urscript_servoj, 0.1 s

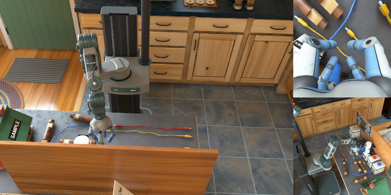R joints 65 -79 26 105 0 39 -76, 555 -50 109, 19 4 -98, 1 100 4, 42, tips 0 -30 158, 30 0 158, 0 31 158, -30 0 158. Torso joints 591. Base. Camera 1458 170 1401, -68 0 -73, -1 100 1
servoj([1.1387, -1.3750, 0.4479, 1.8266, 0.0062, 0.6754, -1.3242])
rq_move(188)
set_thumb([0.000, -0.030, 0.158])
set_index([0.030, 0.000, 0.158])
set_middle([0.000, 0.031, 0.158])
set_ring([-0.030, 0.000, 0.158])
set_torso([0.591])
set_base([0.000, 0.000, 0.0000])

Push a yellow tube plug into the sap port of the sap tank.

servoj([1.0960, -1.4429, 0.4765, 1.7907, 0.0080, 0.6468, -1.3411])
set_index([0.031, 0.000, 0.158])
set_ring([-0.030, 0.000, 0.157])
set_base([0.000, 0.000, 0.0003])
